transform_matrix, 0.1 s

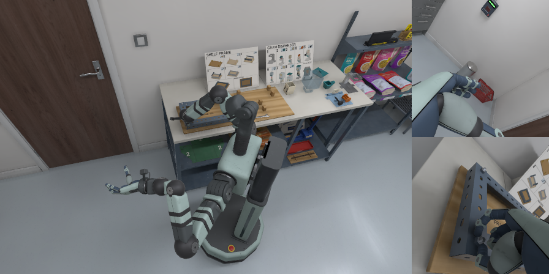R 448 -237 882, -1 1 -100, 19 -98 -1, 0, tips 5 36 89, 23 50 91, 6 37 59, -8 35 52. L 463 397 1181, 93 -38 -5, -34 -88 34, 81, tips 13 10 103, 18 -89 104, 3 -89 105, -11 -90 102. Base. Camera -39 751 2081, 22 -60 -77, -92 -39 4
right matrix: 0.983 0.186 -0.011 0.448 0.186 -0.983 0.008 -0.237 -0.009 -0.010 -1.000 0.882; gripper: 0.000; thumb: 0.005 0.036 0.089; index: 0.023 0.050 0.091; middle: 0.006 0.037 0.059; ring: -0.008 0.035 0.052
left matrix: 0.167 -0.341 0.925 0.463 0.296 -0.878 -0.377 0.397 0.941 0.336 -0.045 1.181; gripper: 0.081; thumb: 0.013 0.010 0.103; index: 0.018 -0.089 0.104; middle: 0.003 -0.089 0.105; ring: -0.011 -0.090 0.102
base: 0.000 0.000 0.000

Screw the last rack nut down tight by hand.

right matrix: 0.983 0.186 -0.011 0.448 0.186 -0.983 0.008 -0.237 -0.010 -0.010 -1.000 0.882; thumb: 0.011 0.040 0.088; index: 0.020 0.047 0.089; middle: 0.006 0.037 0.058; ring: -0.008 0.035 0.051
left matrix: 0.167 -0.341 0.925 0.463 0.294 -0.878 -0.377 0.396 0.941 0.335 -0.047 1.181
